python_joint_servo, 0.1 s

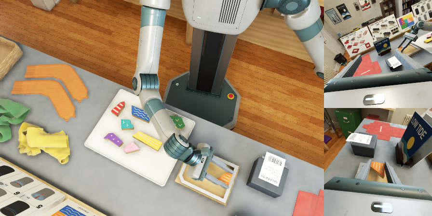R joints 42 1 -40 77 -116 67 -43, 665 185 78, 11 81 -58, 99 -14 0, 50. L joints -1 37 59 135 86 -89 157, 453 483 342, 88 -35 -33, -42 -89 -19, 128. Torso joints 795. Base. Camera 905 39 1115, -40 -16 -90, -27 96 -4
right.servo_j([0.732, 0.026, -0.699, 1.348, -2.030, 1.161, -0.744])
right.gripper.move(0.050)
left.servo_j([-0.020, 0.653, 1.024, 2.351, 1.498, -1.552, 2.745])
left.gripper.move(0.128)
torso.move(0.795)
base.move(0.000, 0.000, 0.000)

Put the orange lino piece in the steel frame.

right.servo_j([0.725, 0.026, -0.701, 1.339, -2.029, 1.152, -0.757])
right.gripper.move(0.042)
